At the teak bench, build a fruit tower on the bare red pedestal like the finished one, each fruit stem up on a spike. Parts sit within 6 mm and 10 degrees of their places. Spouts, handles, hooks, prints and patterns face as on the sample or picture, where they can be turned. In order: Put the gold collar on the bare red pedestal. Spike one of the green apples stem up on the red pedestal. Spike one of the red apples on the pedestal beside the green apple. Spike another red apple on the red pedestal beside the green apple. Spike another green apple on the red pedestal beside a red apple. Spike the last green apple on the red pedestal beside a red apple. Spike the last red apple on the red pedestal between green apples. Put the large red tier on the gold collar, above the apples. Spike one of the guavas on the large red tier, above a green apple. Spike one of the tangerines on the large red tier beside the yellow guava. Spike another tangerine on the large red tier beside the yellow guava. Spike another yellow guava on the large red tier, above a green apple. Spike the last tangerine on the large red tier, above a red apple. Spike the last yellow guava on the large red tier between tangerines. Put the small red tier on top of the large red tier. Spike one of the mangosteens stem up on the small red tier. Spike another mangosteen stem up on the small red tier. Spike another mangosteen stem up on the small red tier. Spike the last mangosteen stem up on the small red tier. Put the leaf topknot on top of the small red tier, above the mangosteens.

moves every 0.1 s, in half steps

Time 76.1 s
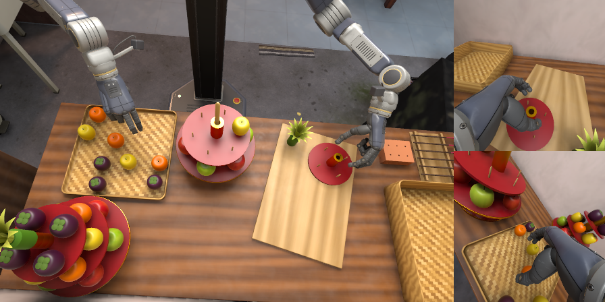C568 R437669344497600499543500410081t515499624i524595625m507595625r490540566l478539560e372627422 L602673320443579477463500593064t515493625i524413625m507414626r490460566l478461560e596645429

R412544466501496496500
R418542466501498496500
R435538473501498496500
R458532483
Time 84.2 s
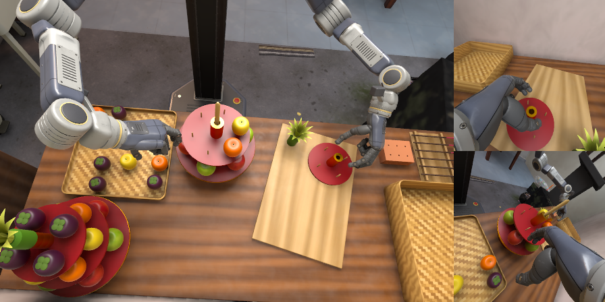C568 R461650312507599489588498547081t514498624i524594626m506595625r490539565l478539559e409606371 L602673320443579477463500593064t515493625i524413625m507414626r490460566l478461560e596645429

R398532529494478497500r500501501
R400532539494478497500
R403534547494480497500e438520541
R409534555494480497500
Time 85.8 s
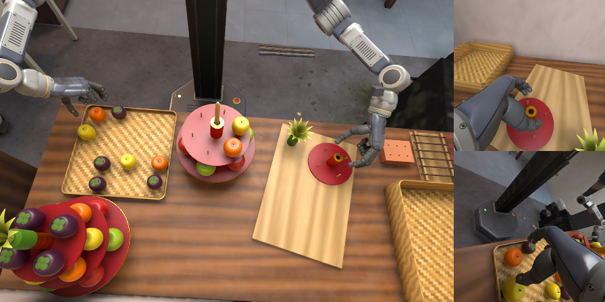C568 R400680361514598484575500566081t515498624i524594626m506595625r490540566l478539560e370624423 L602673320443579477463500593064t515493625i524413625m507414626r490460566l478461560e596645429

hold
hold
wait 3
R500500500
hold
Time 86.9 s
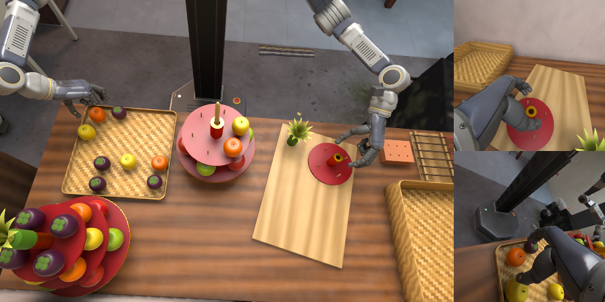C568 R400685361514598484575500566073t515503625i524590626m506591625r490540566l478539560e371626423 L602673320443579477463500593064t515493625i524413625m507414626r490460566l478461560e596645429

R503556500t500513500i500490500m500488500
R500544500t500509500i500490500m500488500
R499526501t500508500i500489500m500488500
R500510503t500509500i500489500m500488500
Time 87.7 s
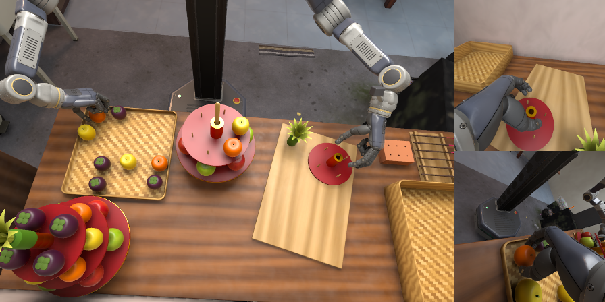C568 R400693361514598484575500566044t515516625i524575626m506574625r490540565l479539559e374630422 L602673320443579477463500593064t515493625i524413625m507414626r490460566l478461560e596645429

R500470503t502524495i499488498m500489497l501500497e490484499
R504442501t502525494i499485497m500486496r500500497e485474502
R523422502500510500500r500500497l501500497e486480509
R547414502500520500500e489488515
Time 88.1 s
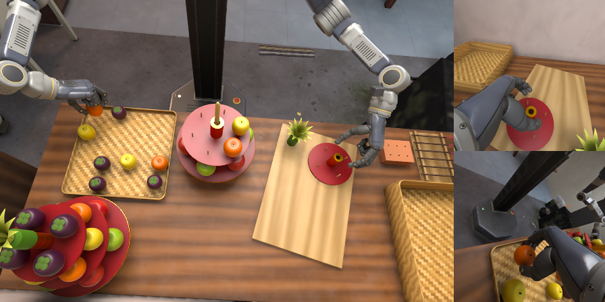C568 R404680360512598484578500562041t515518624i524574625m506573625r490540561l479539556e371626423 L602673320443579477463500593064t515493625i524413625m507414626r490460566l478461560e596645429

R571424502500524500500t502525494r500500497l500500498e495496512
R588440502500528497500l500500498e500502506
R598452500500528497500
R600458500500528500500r500501498l500501498
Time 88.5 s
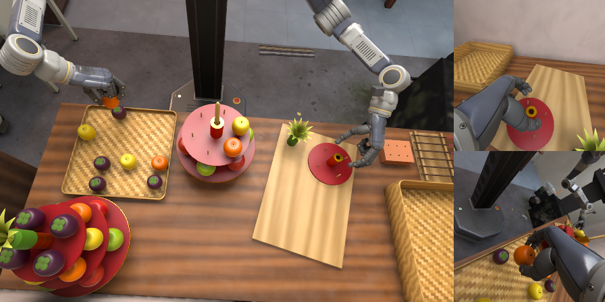C568 R423667360509598481589500545041t515518624i524574625m506573625r490540559l479539553e371626425 L602673320443579477463500593064t515493625i524413625m507414626r490460566l478461560e596645429

R602462501500528500500e509508481
R603462500500528497500e509502473
R602464498500528497500r500501499l500501499e511500464
R602466498500528500500e516498453
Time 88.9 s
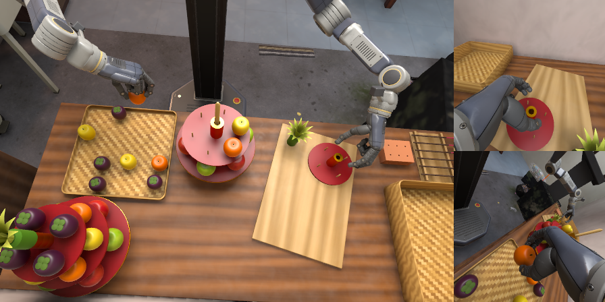C568 R446659359505598480597500525041t515518624i524574625m506573625r490541557l478541552e373627419 L602673320443579477463500593064t515493625i524414625m507414626r490460566l478461560e596645429

R603466497500530500500e519490441
R603466494499528499500r499501499l500501499e525484431
R603466491499524499500e535480421
R603466488499520499500e544474413
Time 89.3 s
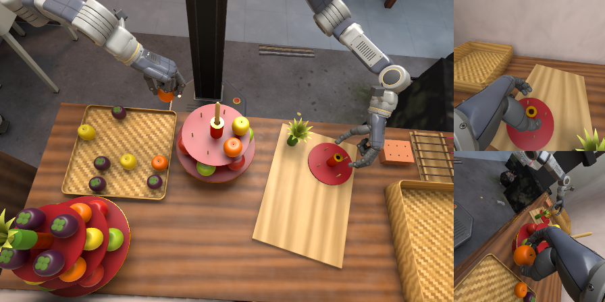C568 R469652357501598479600501506041t515518624i524574625m506573625r490542556l478542551e378623403 L602673320443579477463500593064t515493625i524414625m507414626r490460566l478461560e596645429

R601466484e558472410
R600468483e567470412
R598470479e574468419
R598470473e580468427
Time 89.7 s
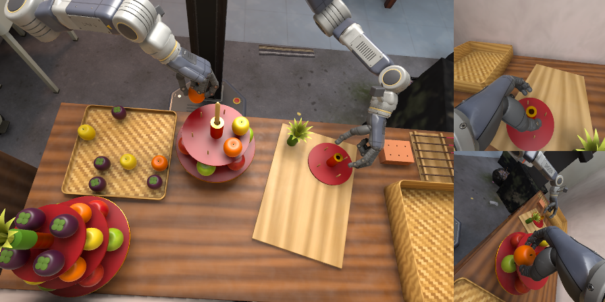C568 R489646352500598479600501503041t515518624i524574625m506573625r490542556l478542551e392616384 L602673319443579477463500593064t515493625i524413625m507414626r490460566l478461560e596645429

R592476470e579472440
R582484472
R556500480
R529510489
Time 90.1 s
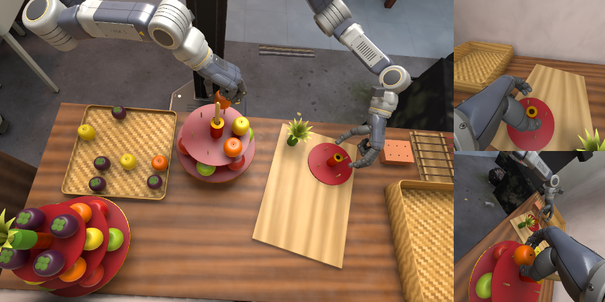C568 R507643346500598479600501503041t515518624i524574625m506573625r490542556l478542551e408611373 L602673319443579477463500593064t515493625i524413625m507414626r490460566l478461560e596645429

R508510494
hold
hold
hold
hold
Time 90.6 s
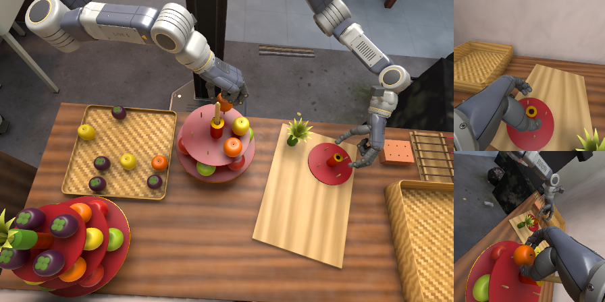C568 R508644345501598479600500503041t515518624i524574625m506573625r490542556l478542551e410612373 L602673320443579477463500593064t515493625i524413625m507414626r490460566l478461560e596645429

hold
R497498503
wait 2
R499504501
R500508500
R499510499
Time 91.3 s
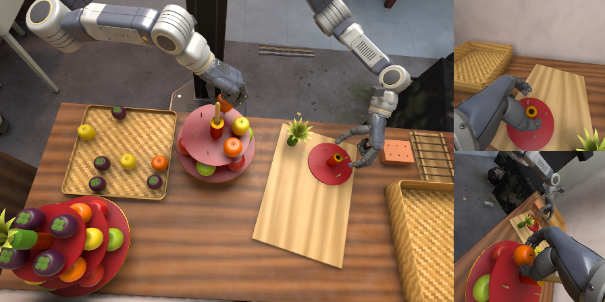C568 R508645345501598479600500503041t515518624i524574625m506573625r490542556l478542551e410613373 L602673320443579477463500593064t515493625i524413625m507414626r490460566l478461560e596645429

R499512499t502521495i498488497m499489497r500501499
R500520500t502517497i498490498m499491498
R500526503
R497530503t502518497
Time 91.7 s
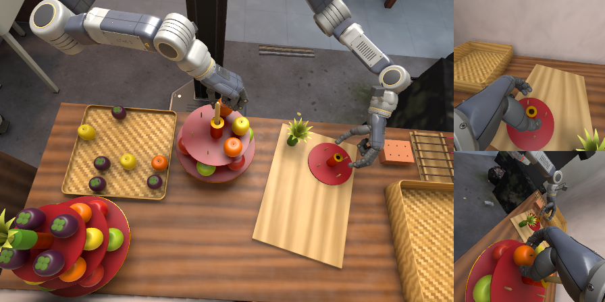C568 R509650344501598479600500503041t515517624i524573625m506572625r490543556l478542551e410615373 L602673320443579477463500593064t515493625i524413625m507414626r490460566l478461560e596645429

R494532503i499491499e495512506
R496536502t502521495i499490498m500491497
R496534502t502524495i499488498m500489497
R496524502t502526494i499487497m500488496
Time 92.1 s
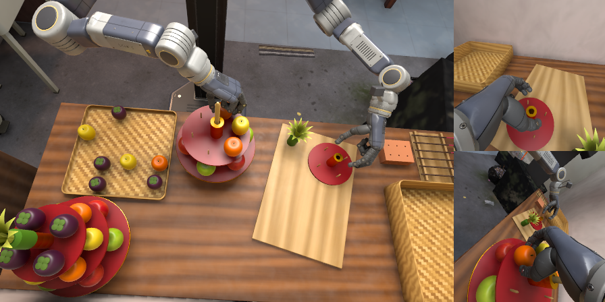C568 R508655345501598479600499503041t515517624i523573625m506572625r490543556l478542551e409618375 L602673320443579477463500593064t515493625i524413625m507414626r490460566l478461560e596645429

R496516502501500501500
Rt503525495
Rm500489497
Rt502519497i499491499m500492498
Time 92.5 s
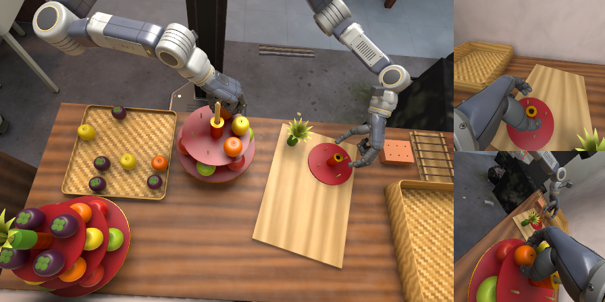C568 R508655345501598479600499503040t514517624i524573625m506572625r490543556l478542551e409618375 L602673320443579477463500593064t515493625i524413625m507414626r490460566l478461560e596645428

R496506502t501507499i500497499m500497499
R496494502t500499500i500501500m500501500
R497470500t500498500i500502500m500502500
R496446502500502500500t500497500i500503500m500503500
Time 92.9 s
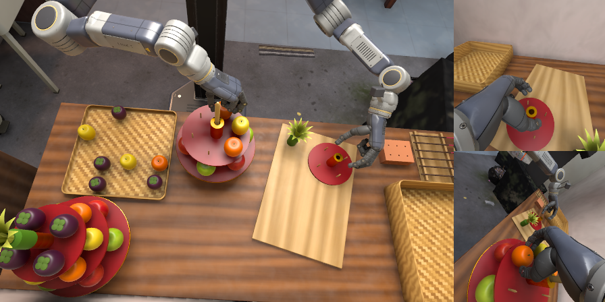C568 R508651344501598479600500503044t514515624i524575625m506574625r490543556l478542551e409617374 L602673319443579477463500593064t515493625i524413625m507414626r490460566l478461560e596645429

R483434506501508499500t500496500i500504500m500504500e486466495
R465438509504516496500t500489500i500512500m500513500r500499504l501498504e469470504
R435462511507522495500t501487500i500516500m500517500r500499503l500499503
R411492514508528494500r500498507l501498506
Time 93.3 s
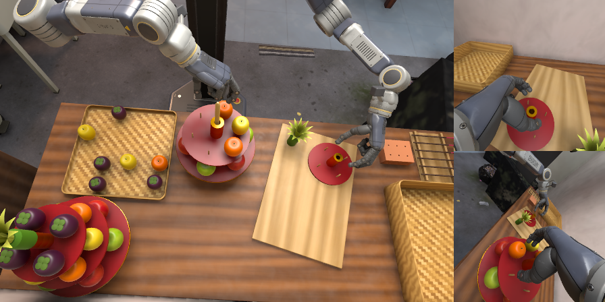C568 R498641346501598483599497489070t514504624i524589625m506589625r490542559l478540554e402612376 L602673320443579477463500593064t515493625i524413625m507414626r490460566l478461560e596645429

R401512513510530492500r500499504l500499503
R399524513510530495500m501503500l500500503e421532572
R397528512510532495500r500500502l500500502e427530580
R397530509508532494500r500500502e436534588
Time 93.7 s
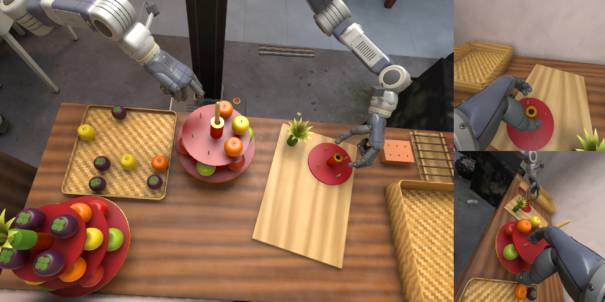C568 R476646349503599489594494465078t515500624i524593625m507593625r490541563l478540558e385619392 L602673320443579477463500593064t515493625i524414625m507414626r490460566l478461560e596645429

R400532506508530494500r500500502e446536592
R398534505510530495500r500500502l501500501e456532593
R397534500510532495500l501500501e467532592
R398534499510532495500e476528589
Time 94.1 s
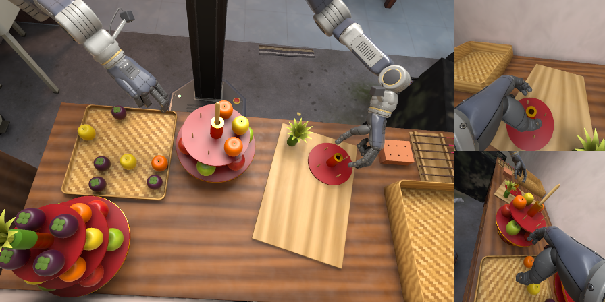C568 R453654350506600495582492444078t515500624i524593625m507593625r490541565l479539559e375627413 L602673320443579477463500593064t515493625i524413625m507414626r490460566l478461560e596645429

R399534495510530495500e482522581
R399534495508530494500e489518577
R399534492508532494500
R399534489510532495500
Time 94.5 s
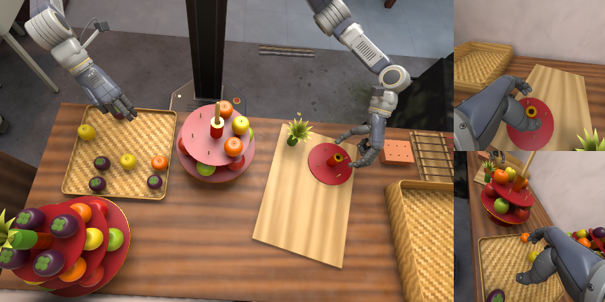C568 R434661348510600499568493427078t515500624i524593625m507593625r490541566l479539559e373632431 L602673320443579477463500593064t515493625i524413625m507414626r490460566l478461560e596645429

R400536488511530494500
R400536488508530494500e502506537
R400538488508532494500
R403540487510532495500
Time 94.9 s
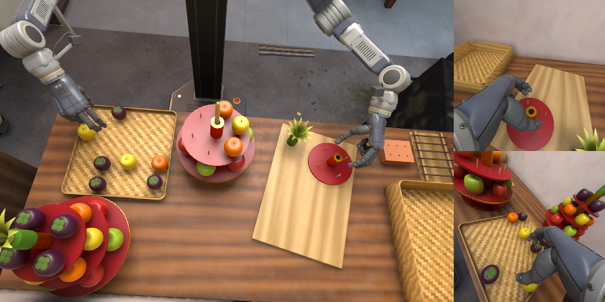C568 R409670345516599504546496411078t515500624i524593625m507593625r490541566l479539559e374635440 L602673320443579477463500593064t515493625i524413625m507414626r490460566l478461560e596645429

R410540486508530497500
R421540485507526495500e501502501
R446534491506518497500
R470526497503512500500
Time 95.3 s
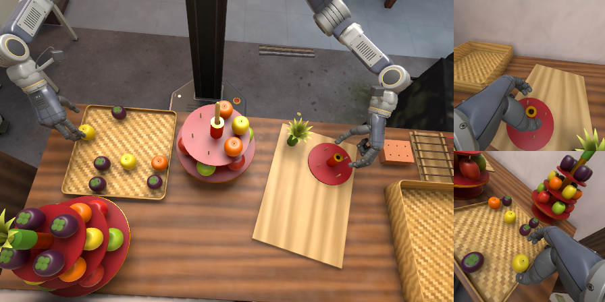C568 R395678343520598506530500405078t515500624i524593625m507593625r490541566l479539559e375636441 L602673319443579477463500593064t515493625i524413625m507414626r490460566l478461560e596645429

R487514499
hold
hold
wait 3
R501498501
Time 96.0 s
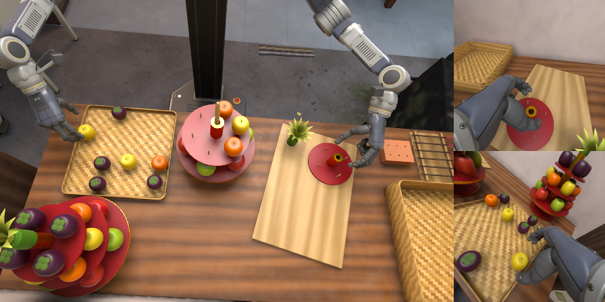C568 R394679343520598506529500404078t515500624i524593625m507593625r490541566l479539559e375636441 L602673320443579477463500593064t515493625i524414625m507414626r490460566l478461560e596645429

hold
R501500501
hold
hold
R500526503t500506500i500495500m500495500
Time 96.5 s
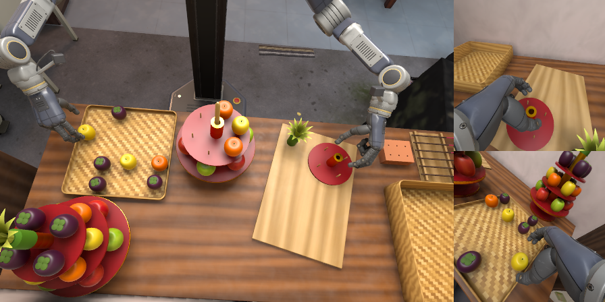C568 R394680342520598506529500404078t515500624i524593625m507593625r490541566l479539559e375636441 L602673320443579477463500593064t515493625i524413625m507414626r490460566l478461560e596645429

R501552501t500513500i500487500m500488500
R501556501t500513500i500487500m500488500
R499544501t500512500i500488500m500488500
R499526501t500511500i500488500m500488500
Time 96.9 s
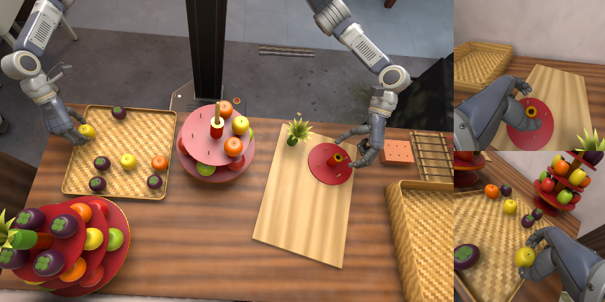C568 R394691342520598506529500404048t515515624i524578625m507579625r490541566l479539559e379641441 L602673320443579477463500593064t515493625i524413625m507414626r490460566l478461560e596645429

R500510503t500510500i500488500m500488500
R501502501t500498500i500496500m500495500
Rt501507499i499498499m500500499r500500499
Rt501518496i499495498m499497498r500500497l500500497
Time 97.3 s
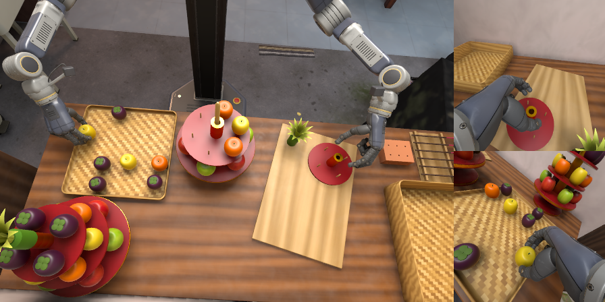C568 R394692342520598506529500404042t515516624i524572625m507573625r490541565l479539559e379642441 L602673320443579477463500593064t515493625i524413625m507414626r490460566l478461560e596645429

R499496501t502525495i499492498m499494498
R500472503t501522495i499490498m499492498r500500497e487486499
R503442503t502523495i498485497m500488497r500500497l501501498e480476501
R517418502500504500500m500487497l501501498e479472500
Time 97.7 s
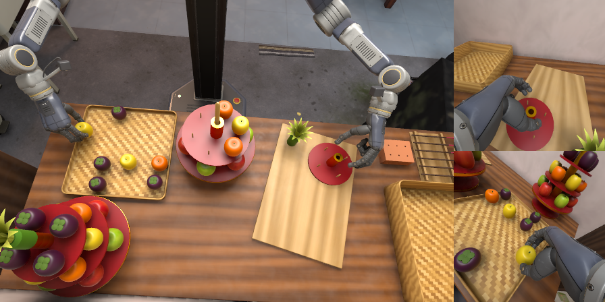C568 R395684342520598506528500404037t515521624i524573625m506573625r490541561l479540555e377639441 L602673319443579477463500593064t515493625i524413625m507414626r490460566l478461560e596645429

R536410503500508500500r500500497l501501498e479470497
R562420503500508500500m500489497l500500498e484478491
R585436502500510500500m500490497r500501497l500500498e492486482
R595448500499510499500e496492472
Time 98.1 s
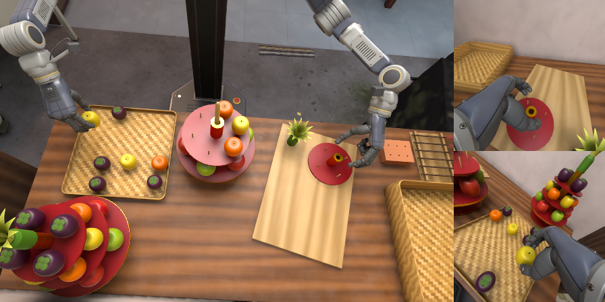C568 R410667342520598504521500402037t515520624i523572625m506572625r490541558l479540553e374634439 L602673320443579477463500593064t515493625i524413625m507414626r490460566l478461560e596645429

R599456501500510497500t501524494r500501498l500501498e497492462
R601460503501510499500
R602460501500510500500
R602462501500510500500r499501499
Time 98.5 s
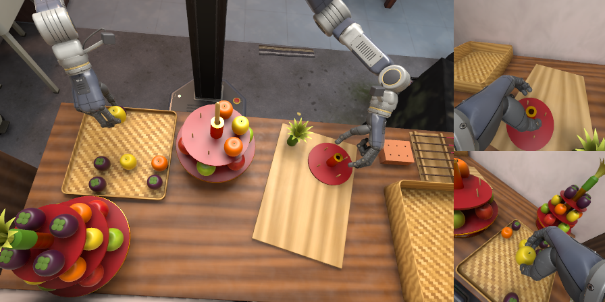C568 R433659342520598503514500401037t515520624i523572625m506572625r490542557l478541551e374633429 L602673320443579477463500593064t515493625i524413625m507414626r490460566l478461560e596645429

R602462501500510497500
R601462503500510497500e526486410
R601464503500510500500e532478399
R602464501500512500500e546476393
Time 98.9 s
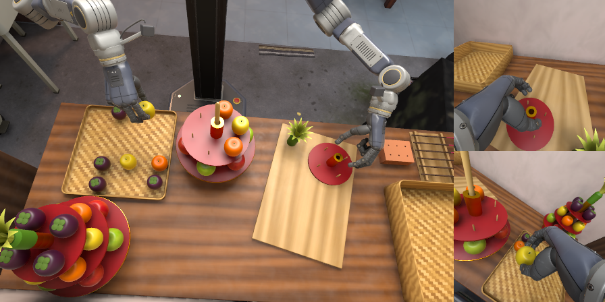C568 R455651341520598501506500400037t515520624i523572625m506572625r490542556l478541551e379630409 L602673320443579477463500593064t515493625i524414625m507414626r490460566l478461560e596645429

R603464502500512500500e559476394
R603466502499510499500e570472399
R602468501500510497500e581470406
R596474501501510499500e585472418
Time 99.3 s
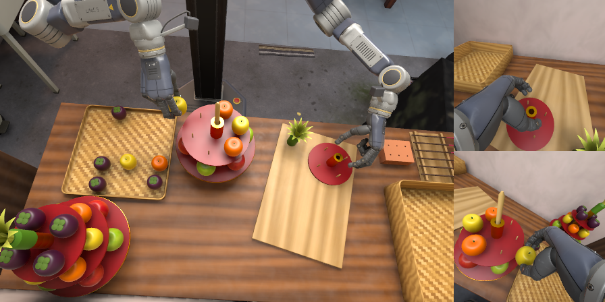C568 R478643341521598500498500400037t515520624i523572625m506572625r490542556l478541551e394624386 L602673319443579477463500593064t515493625i524413625m507414626r490460566l478461560e596645429

R588480505500508500500e583476435
R564494504
R538506503499502499500
R514506502499502499500
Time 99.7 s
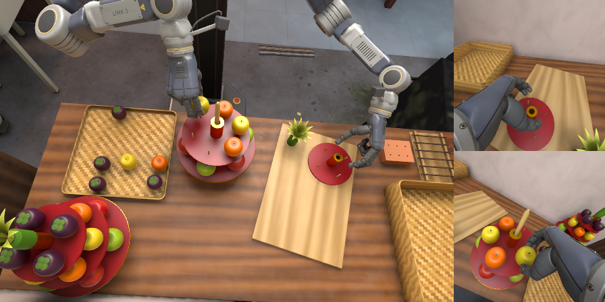C568 R491643341521598499495500400037t515520624i523572625m506572625r490542556l478541551e408621377 L602673320443579477463500593064t515493625i524413625m507414626r490460566l478461560e596645429

hold
hold
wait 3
R497500503
hold
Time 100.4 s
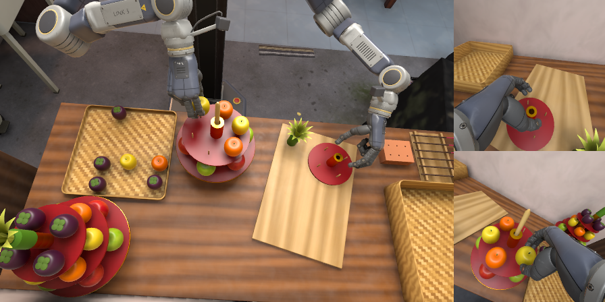C568 R491643341521598498494500400037t515520624i523572625m506572625r490542556l478541551e408621376 L602673320443579477463500593064t515493625i524414625m507414626r490460566l478461560e596645429

hold
R497498503
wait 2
R497508503
R496520504
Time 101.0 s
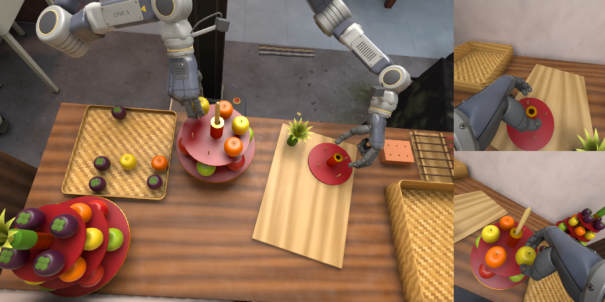C568 R491645341521598498494500400037t515520624i523572625m506572625r490542556l478541551e408622377 L602673320443579477463500593064t515493625i524413625m507414626r490460566l478461560e596645429

R494526503
R496528502
R497530503
R499536504e495512509
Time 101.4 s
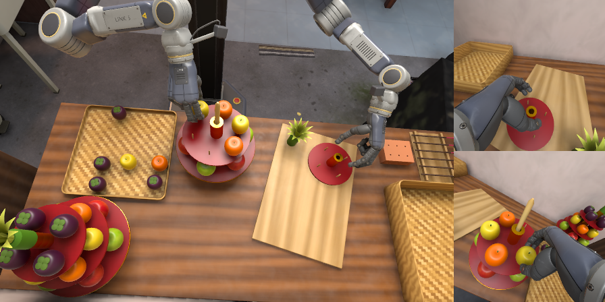C568 R490650341521598498494499400036t515520624i523571625m506571624r490542556l478541551e407625379 L602673320443579477463501593064t515493625i524413625m507414626r490460566l478461560e596645429

R500542503
R500542503
R499530504
R499518504
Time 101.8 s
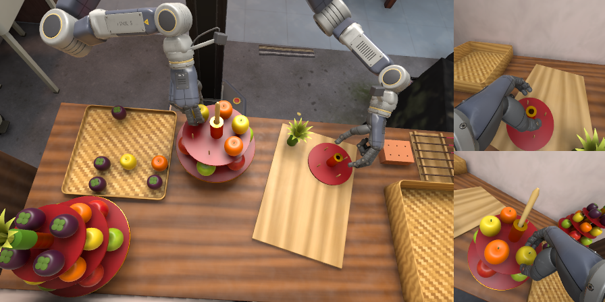C568 R490654341522598497494499400036t515520624i523571625m506571624r490542556l478541551e406627380 L602673320443579477463500593064t515493625i524413625m507414626r490460566l478461560e596645428

hold
hold
R499508504t501512498i499494499m500495499
R497494503t500501500i500499500m500499500
R499470501t500498500i500501500m500501500
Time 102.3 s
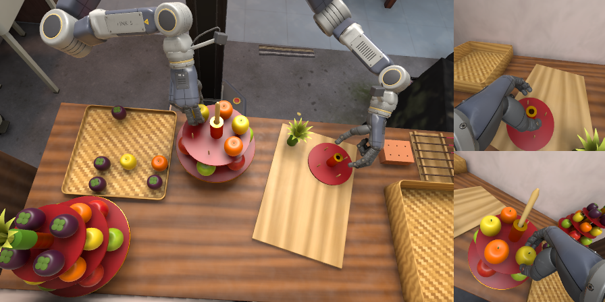C568 R490653341521598498494499400038t515519624i523572625m506572625r490542556l478541551e406627380 L602673319443579477463500593064t515493625i524413625m507414626r490460566l478461560e596645428

R497444503t500498500i500503500m500503500e508468480
R490434502500494503500t500497500i500504500m500504500e498460482
R479446497499486504500t500492500i500509500m500509500r500499502l500499502e484468494
R460482488499480504500t500485500i500516500m500516500r500499504l501497503e460490517
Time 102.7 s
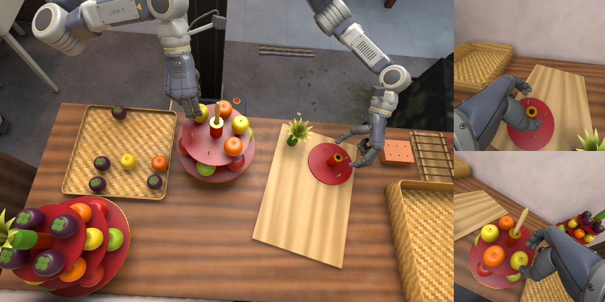C568 R488642341519598499499499400047t515515624i524576625m506577625r490542557l478541552e405620377 L602673320443579477463500593064t515493625i524413625m507414626r490460566l478461560e596645429

R441522481499476507500t500484500i500518500m500518500l501498505e440512540
R430550476498472509500r500499506l500499503e432526557
R426564471498468509500i500506500m500506500l500500502e434528564
R431572466498466509500r500499505l500500502e448526560
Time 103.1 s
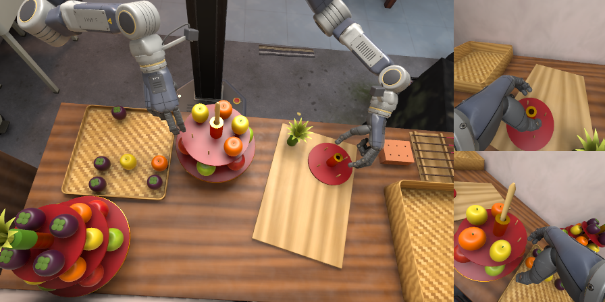C568 R474651335513599502521499402080t515499624i524594625m506594625r490540563l478539556e392624388 L602673320443579477463500593064t515493625i524413625m507414626r490460566l478461560e596645429

R435574462496466510500r500500502e458520551
R441574455495466509500r500500502l501500502e472512537
R450574448495466509500l501500502e488506519
R461572445496468510500
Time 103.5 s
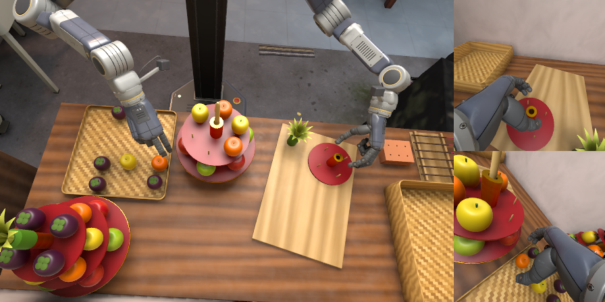C568 R461668325506600502545499411081t515499624i524595625m506594625r490540566l479539558e385627397 L602673320443579477463500593064t515493625i524413625m507414626r490460566l478461560e596645429

R472568450496472510500
R486554468496480507500
R495536485497488503500
R498518496499494501500
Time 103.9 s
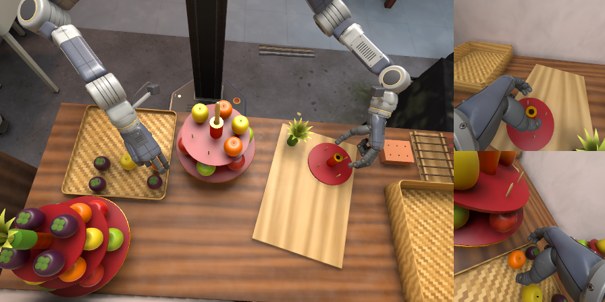C568 R457680317500600501559500419081t515499624i524595625m506594625r490540566l479539559e388629395 L602673319443579477463500593064t515493625i524413625m507414626r490460566l478461560e596645429

hold
hold
hold
R499526501t500509500i500491500m500491500
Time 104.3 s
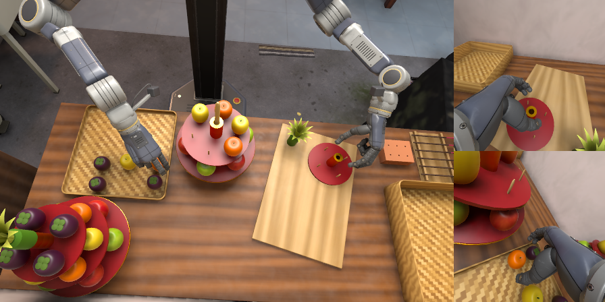C568 R457681316500600500559500420080t515499624i524594625m506594625r490540566l479539559e388629395 L602673320443579477463500593064t515493625i524413625m507414626r490460566l478461560e596645429

R499554501t500512500i500488500m500487500e510518504
R499556501t500512500i500488500m500488500
R499542501t500511500i500488500m500488500
R500526503t500511500i500488500m500488500
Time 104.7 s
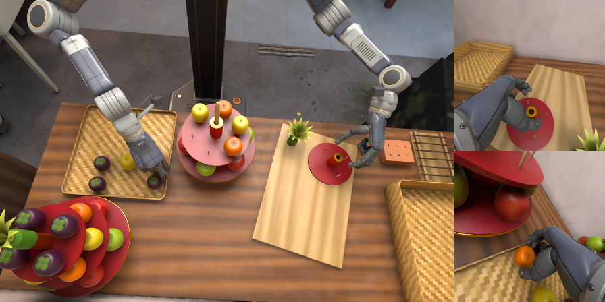C568 R457692316500600501559500420050t515514624i524578625m506578625r490540566l479539559e390633396 L602673319443579477463500593064t515493625i524413625m507414626r490460566l478461560e596645429

R499510501t500510500i500488500m500488500
R499502501t500499500i500501500m500501500
Rt501508499i499498499m500499499r500500498l500500499
Rt502519497i499494499m500495498r500500497l500500498
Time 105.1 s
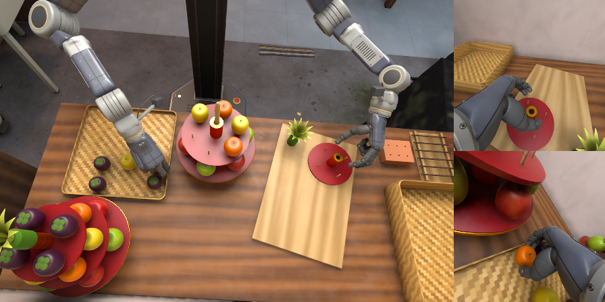C568 R457693316500600500559500420045t515516624i523575625m506575625r490540565l479539559e391634396 L602673320443579477463500593064t515493625i524414625m507414626r490460566l478461560e596645429

R499496501t502524495i499489498m500490497l501500497
R499472501t501521495r500500497
R500444503t501523495i499485497m500486497r500500497l501501497
R504418504i499485497e485464487
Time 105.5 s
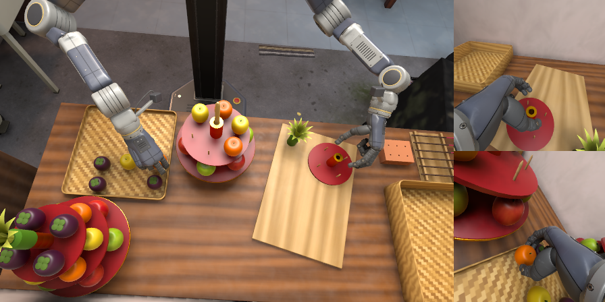C568 R457685316500600500559500420040t515519624i524574625m507574625r490540562l479540555e390632396 L602673319443579477463500593064t515493625i524413625m507414626r490460566l478461560e596645429

R509402505r500500497l500501498e486454479
R520398508t501524494l500500498e492450473
R533400511m499488496r500501497l500500498
R543404515
